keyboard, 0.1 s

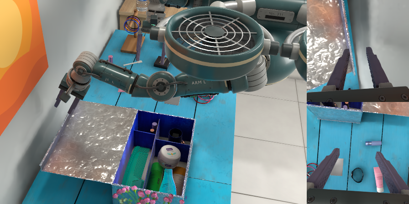R 18 811 1177, -9 91 -40, -98 -1 20, 80. L -258 840 935, -40 89 20, -88 -44 17, 36. Camera 1041, 2 65 76, 100 -4 0

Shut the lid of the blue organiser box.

R> f5 L> f5
